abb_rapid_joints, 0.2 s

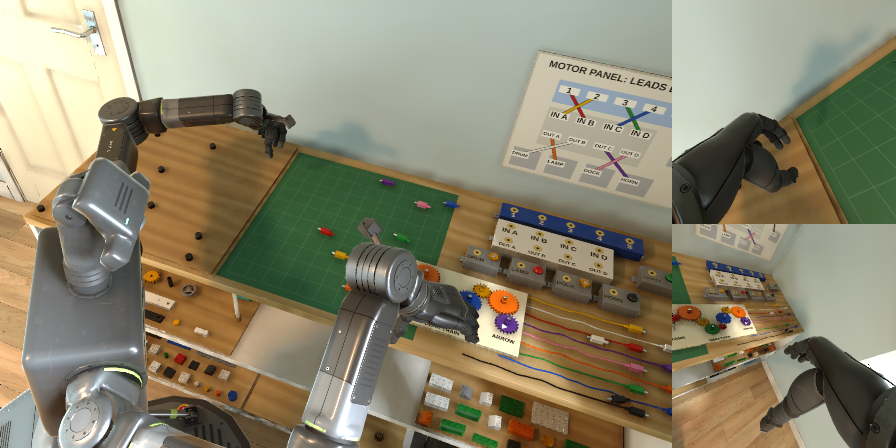R joints 122 41 -73 88 -101 97 -136, 565 -215 324, 0 0 -100, 100 0 0, 96, tips 15 -12 123, 21 106 124, 4 106 125, -13 107 122, -28 104 102. L joints 114 87 -95 104 58 -86 70, 458 561 111, 0 0 -100, -57 -82 0, 36, tips 15 -21 124, 23 -73 125, 6 -72 125, -10 -40 66, -21 -39 59. Torso joints 182. Base. Camera 267 -631 1058, 21 66 -72, 96 -27 4
T_ROB_R: MoveAbsJ [121.6,41.4,-72.6,87.6,-101.3,96.9,-136.0], vmax, fine, tool0;
T_ROB_R: g_MoveTo 96.0;
T_ROB_R: Set_thumb [14.9,-12.0,123.1];
T_ROB_R: Set_index [21.1,105.6,124.2];
T_ROB_R: Set_middle [3.9,106.3,125.3];
T_ROB_R: Set_ring [-12.6,106.7,121.6];
T_ROB_R: Set_little [-28.1,104.4,102.2];
T_ROB_L: MoveAbsJ [113.9,87.1,-95.3,103.5,57.9,-86.2,70.0], vmax, fine, tool0;
T_ROB_L: g_MoveTo 36.2;
T_ROB_L: Set_thumb [15.0,-21.1,124.4];
T_ROB_L: Set_index [23.4,-72.7,125.1];
T_ROB_L: Set_middle [5.9,-72.0,124.9];
T_ROB_L: Set_ring [-10.1,-40.0,65.8];
T_ROB_L: Set_little [-21.1,-39.5,59.5];
Set_torso [181.8];
Set_base [0.0,0.0,0.0];

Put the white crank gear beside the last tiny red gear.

T_ROB_L: MoveAbsJ [113.1,89.0,-94.4,100.0,56.1,-89.4,74.0], vmax, fine, tool0;
T_ROB_L: g_MoveTo 35.8;
T_ROB_L: Set_thumb [15.1,-21.1,124.4];
T_ROB_L: Set_index [23.4,-72.7,125.0];
T_ROB_L: Set_middle [5.9,-72.1,124.9];
T_ROB_L: Set_ring [-10.2,-40.6,64.9];
T_ROB_L: Set_little [-20.8,-39.5,59.6];
